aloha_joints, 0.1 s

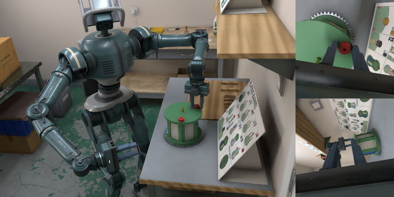R joints 65 54 -86 64 3 66 -22, 565 -239 186, 27 96 -1, -1 -1 -100, 30. L joints 92 43 -95 96 -89 86 -9, 486 195 157, 0 0 -100, 89 46 0, 35. Torso joints 451. Base. Camera 1310 -680 905, -71 50 -50, 62 78 -8
[1.614, 0.742, -1.665, 1.676, -1.546, 1.502, -0.162, 0.32, 1.138, 0.949, -1.497, 1.118, 0.054, 1.145, -0.385, 0.27, 0.451, 0.000, 0.000, 0.000]

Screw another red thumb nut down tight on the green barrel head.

[1.608, 0.743, -1.656, 1.677, -1.550, 1.507, 0.312, 0.32, 1.138, 0.949, -1.497, 1.119, 0.054, 1.145, -0.385, 0.27, 0.451, 0.000, 0.000, 0.000]
